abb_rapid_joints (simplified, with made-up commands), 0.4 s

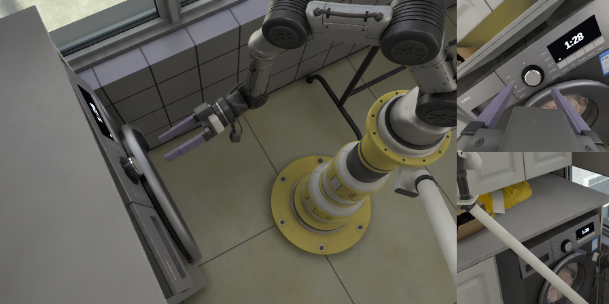R joints 0 41 54 82 -48 -78 41, 503 175 35, 66 73 -17, 51 -61 -61, 80. Camera 274 420 884, 10 -31 -95, -95 -30 0
MoveAbsJ [-0.2,41.1,54.1,82.1,-47.9,-78.3,40.6], v10, fine, tool0;
g_MoveTo 80.0;

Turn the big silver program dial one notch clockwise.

Stop;
